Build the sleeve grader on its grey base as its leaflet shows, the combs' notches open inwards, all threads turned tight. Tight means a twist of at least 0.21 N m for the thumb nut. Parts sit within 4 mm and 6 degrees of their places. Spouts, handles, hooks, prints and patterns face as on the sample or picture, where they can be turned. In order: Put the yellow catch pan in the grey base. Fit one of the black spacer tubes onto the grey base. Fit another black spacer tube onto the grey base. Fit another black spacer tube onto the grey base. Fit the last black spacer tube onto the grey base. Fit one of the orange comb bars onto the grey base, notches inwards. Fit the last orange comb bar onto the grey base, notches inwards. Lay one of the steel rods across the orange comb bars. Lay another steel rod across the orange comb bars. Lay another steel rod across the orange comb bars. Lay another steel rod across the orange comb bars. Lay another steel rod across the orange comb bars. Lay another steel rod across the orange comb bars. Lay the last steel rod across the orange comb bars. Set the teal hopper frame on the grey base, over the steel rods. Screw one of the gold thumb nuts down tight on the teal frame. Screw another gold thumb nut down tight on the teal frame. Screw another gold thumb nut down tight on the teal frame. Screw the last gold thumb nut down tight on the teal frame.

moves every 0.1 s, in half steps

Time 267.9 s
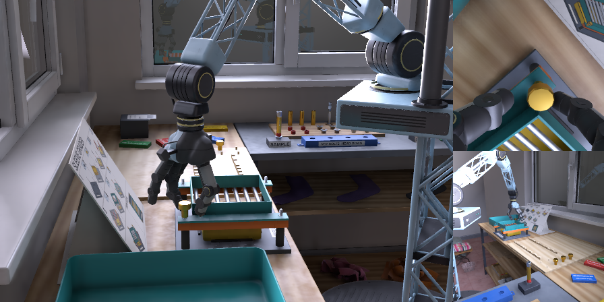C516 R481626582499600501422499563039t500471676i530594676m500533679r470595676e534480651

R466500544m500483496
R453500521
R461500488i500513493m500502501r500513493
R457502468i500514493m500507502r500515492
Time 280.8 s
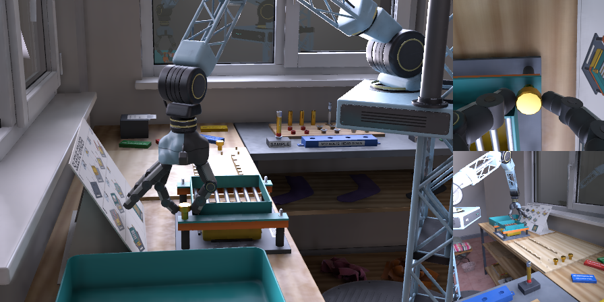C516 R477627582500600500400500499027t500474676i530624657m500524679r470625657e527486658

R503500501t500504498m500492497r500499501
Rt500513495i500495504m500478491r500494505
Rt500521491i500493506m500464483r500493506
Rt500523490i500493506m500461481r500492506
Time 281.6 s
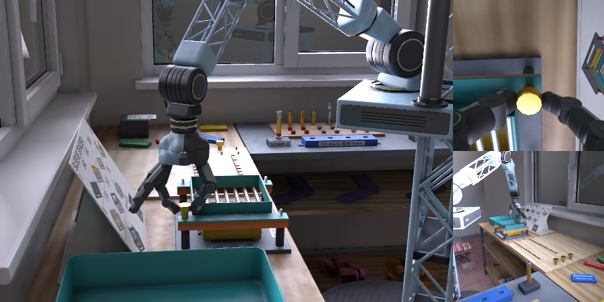C516 R477627582500600500400500501023t500477675i530612667m500522678r470611667e527485658

R503498501500532500500i500492505r500492505
R503498501500538500500r500492505
R503498501500540500500i500494504r500492505
R503498501500540500500i500495503r500492504e507496491
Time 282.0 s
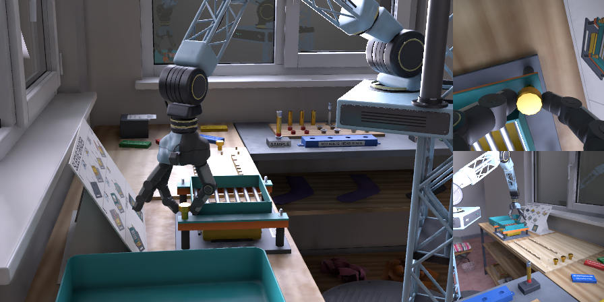C516 R477627582500600500403500525022t500477675i530604672m500523678r470602673e529484655

R503498501500538500500
R503498501500540500500i500499500
R503498501500534500500r500497501
R503498501500526500500i500499500
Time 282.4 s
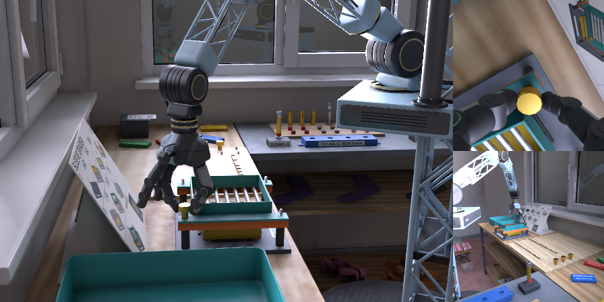C516 R477627582499600500412499548022t500477675i530600674m500522678r470596676e531483653

R501498502500518500500i500497501
R500498500500500500500
Ri500496501
hold
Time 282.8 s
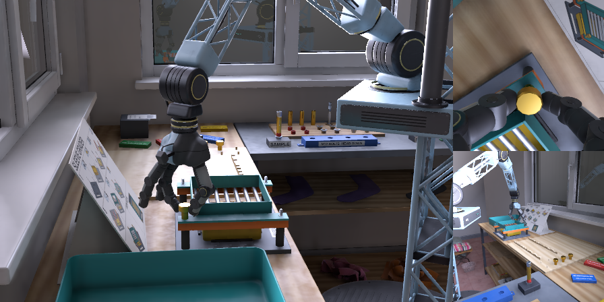C516 R477627582499600500414499550022t500477675i530597675m500522678r470594676e531483653

hold
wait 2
Rt500521491m500465483
Rt500510497m500482494
Rt500499500m500499500
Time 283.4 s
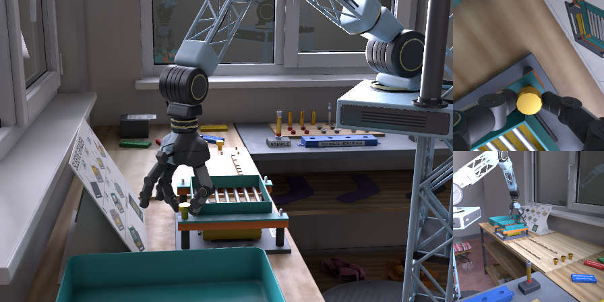C516 R477627582499600500414499551023t500477675i530595676m500522678r470594676e531483653

Rm500501500
hold
Rt500500499
Rt500499500i500502499m500501500r500502499
R501500502t500494500i500505498m500505500r500506497
Rt500492500i500515492m500507499r500517491
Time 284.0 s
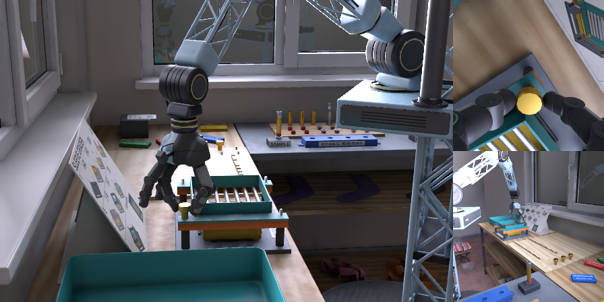C516 R477627582499600500414499551032t500472675i530598674m500527678r470598675e531483653

Ri500517491m500505499r500520488
Rt500497500i500516490m500502500r500519488
Ri500514490r500513491
Ri500512491r500509493
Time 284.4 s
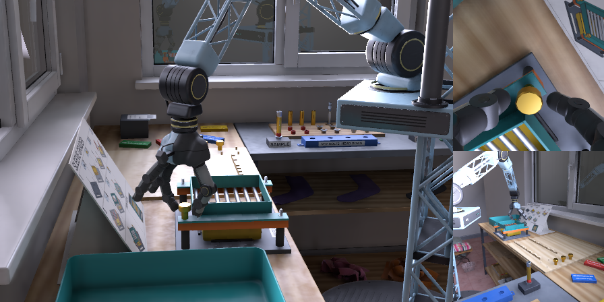C516 R477627582499600500414499551040t500467675i530618662m500531678r470620661e531483653

R500490500r500505495
R500472500i500504496r500503497
R502462504i500501499
R501462508i500501499r500502499
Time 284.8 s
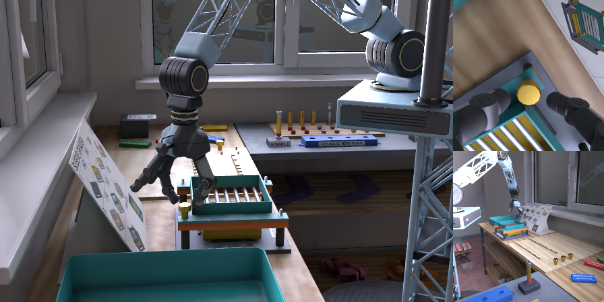C516 R478622582499600500414499551040t500467675i530622660m500531678r470624657e532480654

R503472529i500504496
R504484559
R509492596
R509498624i500503498e507458575
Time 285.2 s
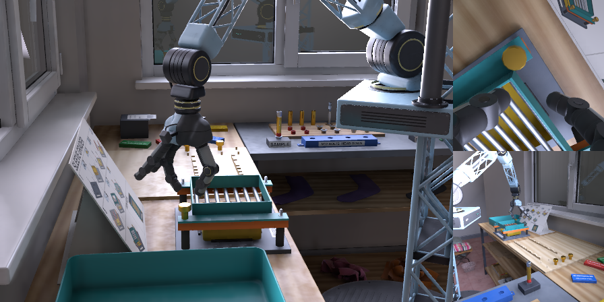C516 R478619593499600500414499551040t500467675i530622660m500531678r470625657e535474661

R509498639
R509498645
R512498646
R512500646
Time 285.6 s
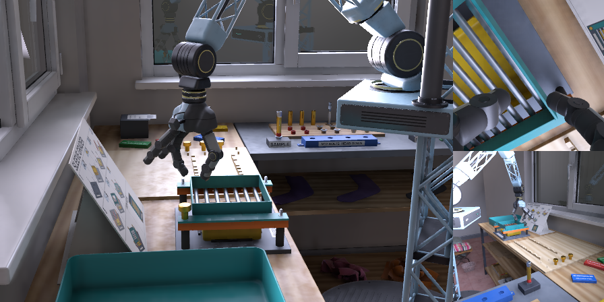C516 R481619625499600500414499551040t500467675i530624657m500531678r470625657e538465677

R512500646e515470585
R511500644
R511500644
R509498645
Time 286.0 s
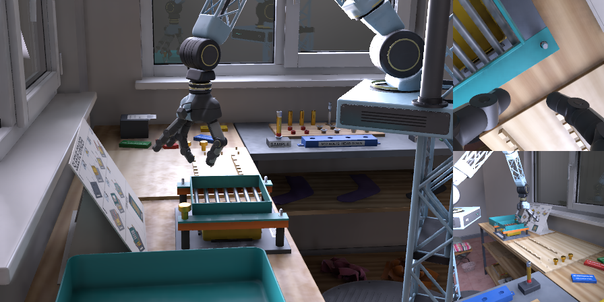C516 R483619655499600500414499551040t500467675i530625657m500531678r470625657e542459694

R509500645
R510500647
R512500646e523490583
R511498644
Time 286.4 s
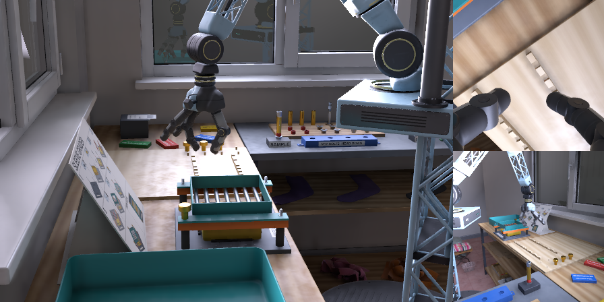C516 R485619684499600500414499551040t500467675i530625657m500531678r470625657e546456710

R511500644
R511500644
R511502644
R510500647
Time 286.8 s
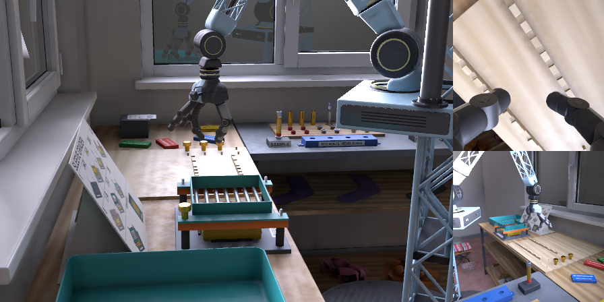C516 R487619714499600500414499551040t500467675i530625657m500531678r470625657e552455726

R509500645e527508584
R509500645e530510585
R511500644e530512579
R511500644500500500500e529514572
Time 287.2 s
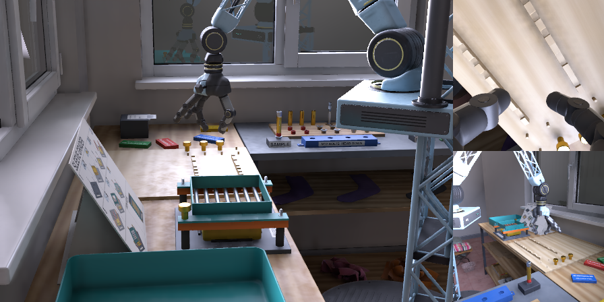C516 R489619744500600500414500551040t500467675i530625657m500531678r470625657e558456743

R508502643
R509506645
R510512641
R511524634
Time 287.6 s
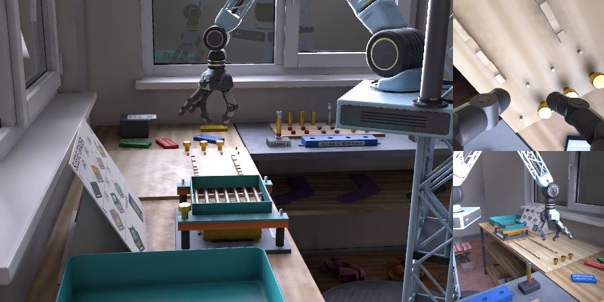C516 R491620769500600500414500551040t500468675i530625657m500531678r470625657e563461758

R509546617
R506566595e488558565
R504570563
R502558532
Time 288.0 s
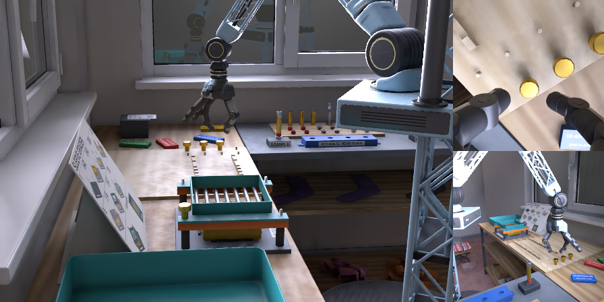C516 R493633790500600499414500551040t500468675i530625657m500531678r470625657e562472771

R501536508
hold
hold
hold
